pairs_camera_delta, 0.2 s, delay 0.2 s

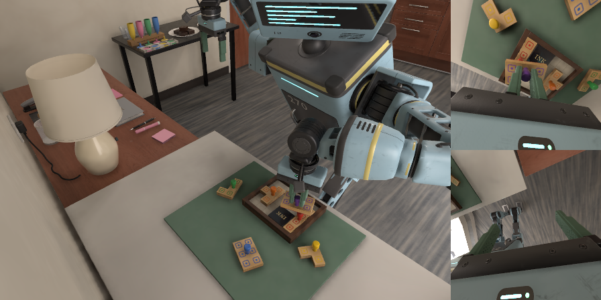R -42 -349 1039, 4 78 63, -54 -51 67, 110. L 194 135 780, 5 78 62, -86 -29 43, 17. Base. Camera 714, -5 -78 -63

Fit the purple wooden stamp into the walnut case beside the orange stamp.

R: position x=+0 y=+0 z=+1 rotation rx=+0.0 ry=+0.1 rz=-0.1 | L: position x=-76 y=-25 z=+38 rotation rx=+1.0 ry=+15.3 rz=+12.5 grip=-16 | base forward=+0 left=+0 turn_left=+0.0
